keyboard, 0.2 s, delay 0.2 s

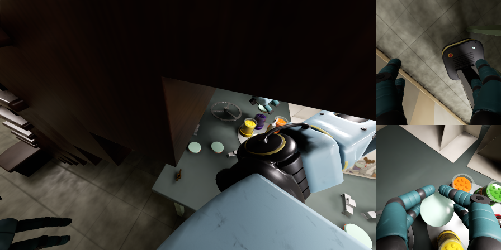R 378 374 488, 67 71 23, 32 0 -95, 5, tips 19 -12 127, 19 8 126, -19 32 131, -19 -36 131. L -351 393 1, 0 100 0, 89 0 45, 112, tips 19 66 131, 19 -66 131, -19 -66 131, -19 66 131. Base. Head -47 46. Camera 514, 0 72 69, 100 0 0

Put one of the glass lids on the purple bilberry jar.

R> d1 f9 s2 x4 ring 0 1 0
